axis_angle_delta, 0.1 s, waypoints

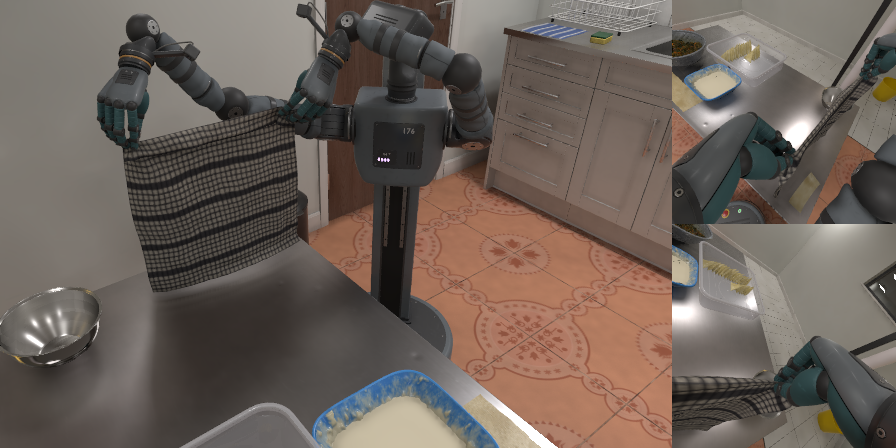R 474 -500 404, 17 -11 -98, 98 11 16, 0, tips 14 39 125, 19 51 126, 4 51 126, -12 47 122, -28 50 109. L 274 -243 401, -8 -66 -75, -96 -14 23, 0, tips 14 -44 124, 24 -53 126, 4 -53 127, -13 -47 122, -28 -49 109. Camera 1356 23 832, -83 -12 -55, -14 99 -1

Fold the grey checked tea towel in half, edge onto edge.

right position: -0.1 -0.2 0.1; rotation: 0.37 0.89 -0.25 0.7; thumb: 0.4 2.6 -1.1; index: 0.0 -1.4 -0.6; middle: 0.1 -0.8 -0.4; ring: 0.0 0.0 0.0; little: 0.0 0.0 0.0
left position: -0.4 -0.4 0.3; rotation: 0.72 -0.68 0.18 0.8; thumb: 0.4 -2.3 -1.1; index: -0.5 1.7 -0.7; middle: 0.1 0.9 -0.5; ring: 0.0 0.0 0.0; little: 0.0 0.0 0.0
